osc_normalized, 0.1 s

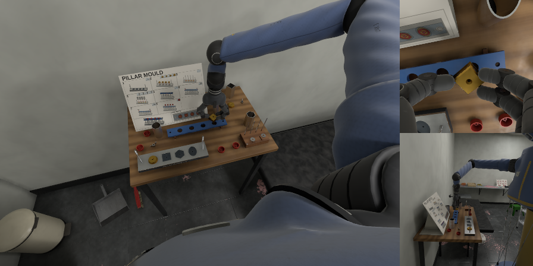R 679 -336 74, 1 0 -100, -36 -93 0, 33, tips 0 -29 159, 15 26 160, -15 27 161. Head -22 53. Camera 125 -36 782, 55 -22 -81, -38 -92 0

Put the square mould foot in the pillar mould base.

[-0.030, 0.149, 0.015, 0.003, -0.004, -0.068, 0.76, 0.000, 0.000, 0.000, 0.000, 0.000, 0.000, 0.000, 0.000, 0.000, 0.000, 0.000]
